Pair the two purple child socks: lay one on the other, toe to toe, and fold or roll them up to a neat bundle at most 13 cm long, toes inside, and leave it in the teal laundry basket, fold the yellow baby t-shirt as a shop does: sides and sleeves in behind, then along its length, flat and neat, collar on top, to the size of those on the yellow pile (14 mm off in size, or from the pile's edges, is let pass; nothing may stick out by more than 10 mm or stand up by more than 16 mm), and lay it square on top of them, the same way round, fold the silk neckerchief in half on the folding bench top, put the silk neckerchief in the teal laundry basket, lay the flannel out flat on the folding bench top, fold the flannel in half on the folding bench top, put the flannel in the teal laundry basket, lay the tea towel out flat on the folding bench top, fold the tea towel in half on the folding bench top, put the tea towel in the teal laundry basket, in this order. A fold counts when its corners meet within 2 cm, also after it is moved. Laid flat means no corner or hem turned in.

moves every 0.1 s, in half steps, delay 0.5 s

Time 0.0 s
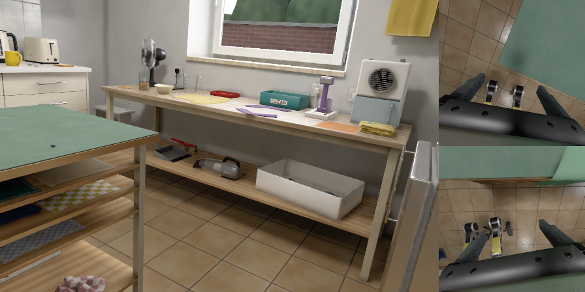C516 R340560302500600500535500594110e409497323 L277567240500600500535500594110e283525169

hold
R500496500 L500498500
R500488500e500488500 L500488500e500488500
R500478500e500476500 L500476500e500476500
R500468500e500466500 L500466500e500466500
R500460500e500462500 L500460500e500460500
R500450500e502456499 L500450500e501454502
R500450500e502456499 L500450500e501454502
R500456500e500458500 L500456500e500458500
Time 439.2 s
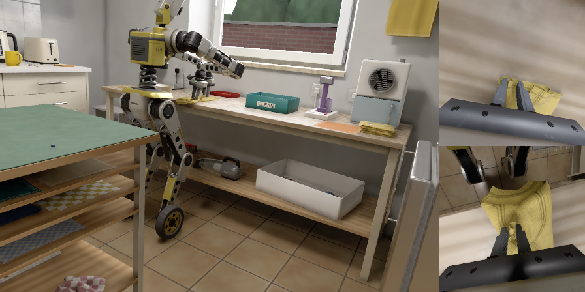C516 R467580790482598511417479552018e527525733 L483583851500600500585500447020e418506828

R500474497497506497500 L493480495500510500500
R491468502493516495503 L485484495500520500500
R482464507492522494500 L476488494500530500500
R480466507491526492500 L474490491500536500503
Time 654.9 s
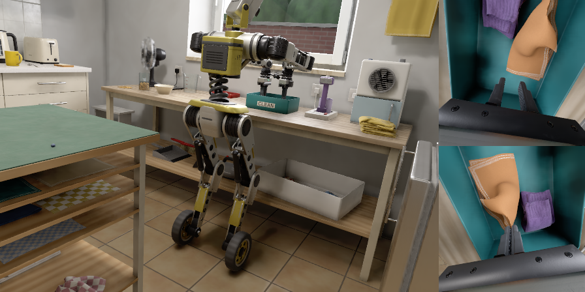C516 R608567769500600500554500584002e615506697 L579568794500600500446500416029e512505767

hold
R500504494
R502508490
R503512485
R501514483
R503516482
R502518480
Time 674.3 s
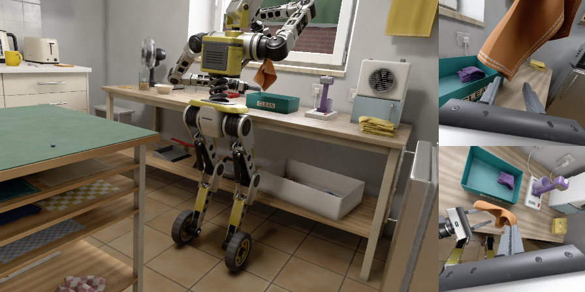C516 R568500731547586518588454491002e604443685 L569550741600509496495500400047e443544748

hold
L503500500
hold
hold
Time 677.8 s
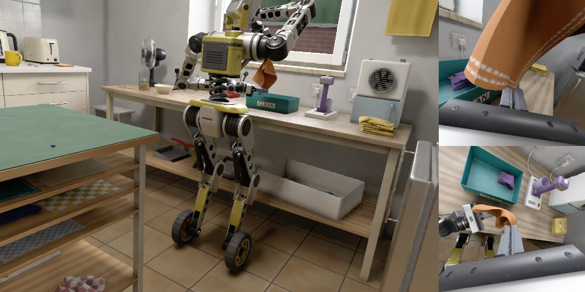C516 R568500731547586518588454491002e604443685 L578551742600505495495500400002e451548748

hold
hold
hold
hold
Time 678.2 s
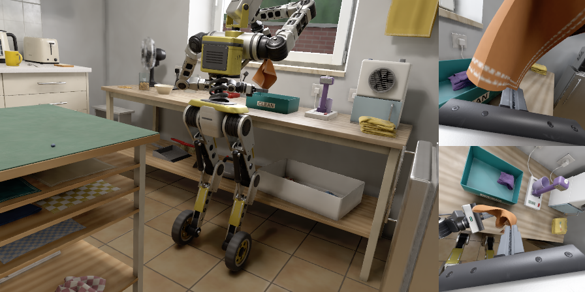C516 R568500731547586518588454491002e604443685 L578551742600505495495500400002e451548748

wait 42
R506502500500496500500 L485496504504500507500
R508504501498492501500 L471492506506502516500
R511506501495490504500 L461486507507504523500
R513508500494486505500 L454482510510504528500
R513512500495482507500 L451478513512504532500
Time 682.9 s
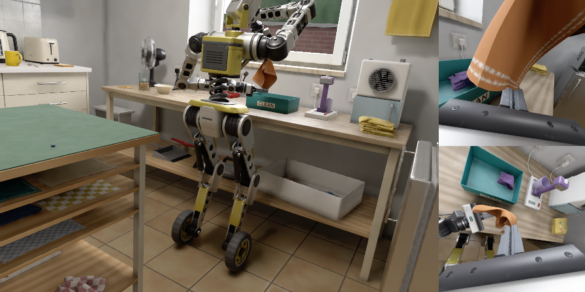C516 R568500731547586518588454491002e604443685 L578551742600505495495500400002e451548748

R513514500495482507500 L451476513513504534500
R514514498495482507500 L454476513516504534500
R513514497495480507500 L455474512516504534500
R512516495496480508500 L461472512516504534500e495422528
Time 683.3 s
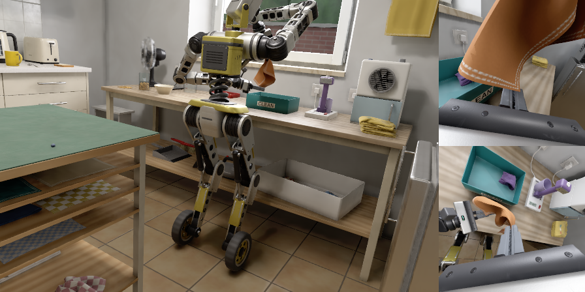C516 R571501731544588519590456500002e608445683 L570549744598521494493505400002e445536757

R510520494496480508500 L465468511517502533500
R510524494498480507500 L468466512519502531500
R509528492499480508500 L471464512519502531500
R510530494499480508500 L473462512519502531500
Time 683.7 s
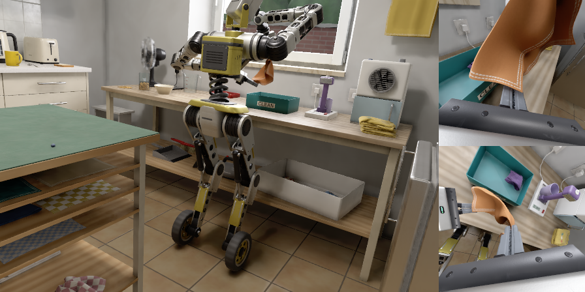C516 R574504731536591522591461514002e614449681 L560543747589545496488513402002e441516766

R510532494499480508500 L474460509519502531500
R510532494501478510500 L477458509519502531500
R508534494501476510500 L481454508519502531500
R505534496502476512500 L487454506519500529500
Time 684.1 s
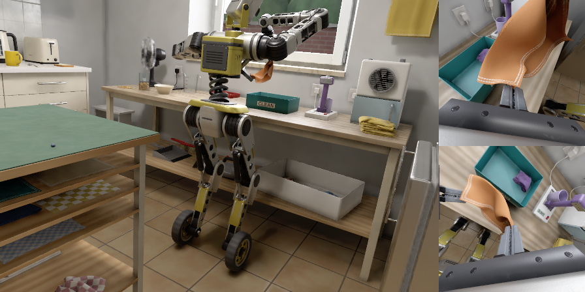C516 R576509730527593525590466528002e621455677 L552536749576565502483523404002e442504770

R502534499502476512500 L493454504518500527500
R498532501503474513500 L498452501519500526500
R495532504504472515500e522534473 L503448500518502524500e565440508
R490532506504472515500 L506448498518500521500e562438502
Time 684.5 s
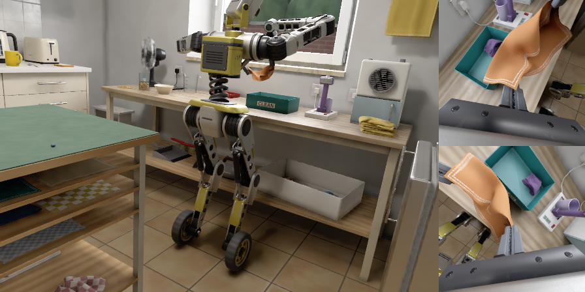C516 R578516728516594529586472543002e628462672 L547527751559580511475531409002e450495774

R487530509504472515500 L507448496517500520500
R487530509506472516500 L506452495516500518500
R490526506507474518500 L506458495513500515500
R491522505508480519500 L505470496511500509500
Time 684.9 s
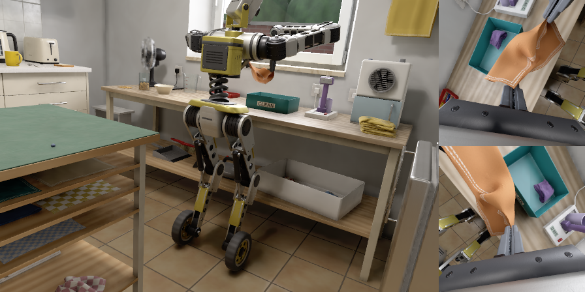C516 R577523728501595533579479558002e634470666 L546516751543587523467538414002e464484777

R495520504510484518510 L503482500507500505500
R504518499511486519509
R513516491511488522529 L500498500
R523516483512488524500
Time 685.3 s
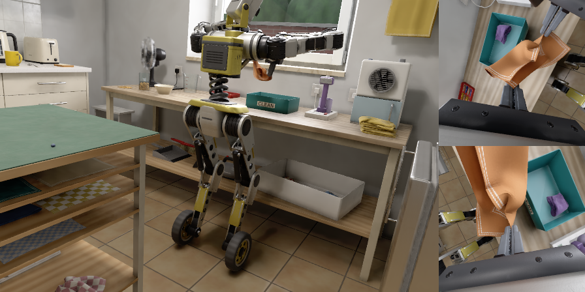C516 R575530730483592535567485573002e637479662 L548506750531589533462543418002e475473776

R530516480515490524532
R533512480514492522500
R533510480511494519509
R525506484510496515500
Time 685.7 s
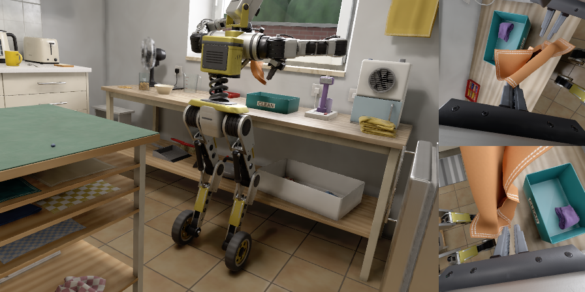C516 R575534730465585539561489579019e640487653 L548504750529589536461545420002e477470775

R517504489508498509500
R509502495
hold
hold
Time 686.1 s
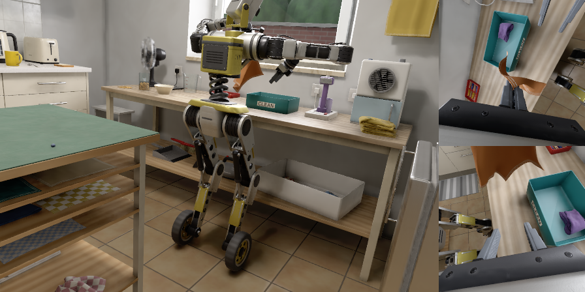C516 R582537726449574544558491581060e641494636 L548503750529589536461545420002e477470775

hold
hold
hold
hold
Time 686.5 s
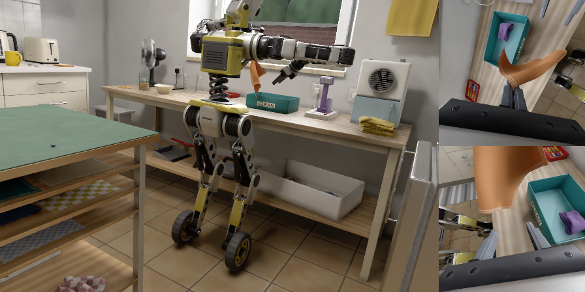C516 R585537724446570547557490581060e640495631 L548503750529589536461545420002e477470775

hold
hold
hold
hold
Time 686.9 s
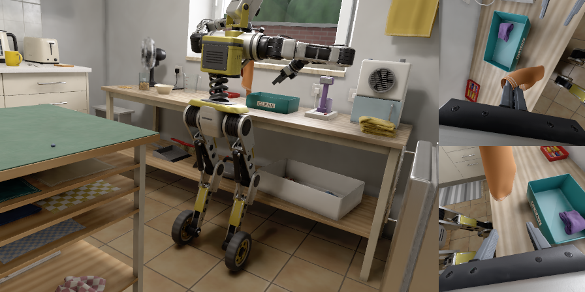C516 R585537724446570546557490581060e640495631 L548504750529589536461545420002e477470775

hold
hold
hold
hold
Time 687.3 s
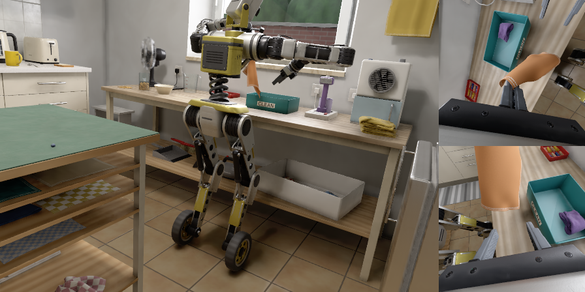C516 R585537724446570546557490581060e640495631 L548503750529589536461545420002e477470775

hold
hold
hold
hold
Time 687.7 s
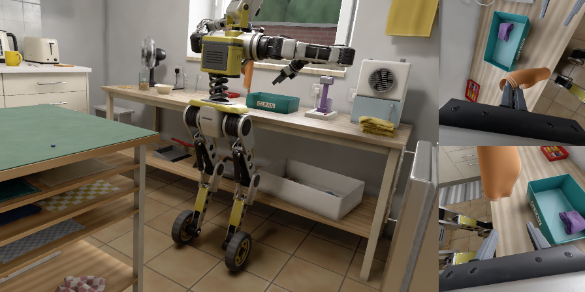C516 R585537724446570546557490581060e640495631 L548503750529589536461545420002e477470775

hold
hold
hold
hold
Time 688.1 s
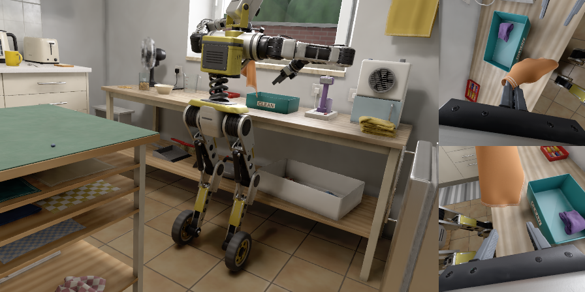C516 R585537724446570546557490581060e640495631 L548503750529589536461545420002e477470775

hold
hold
hold
hold
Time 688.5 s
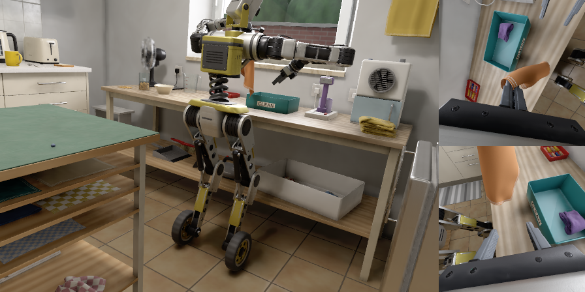C516 R585537724446570546557490581060e640495631 L548503750529589536461545420002e477470775

hold
hold
hold
hold
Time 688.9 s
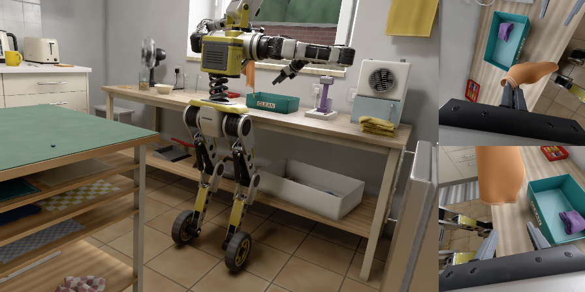C516 R585537724446570546557490581060e640495631 L548503750529589536461545420002e477470775

hold
hold
hold
hold
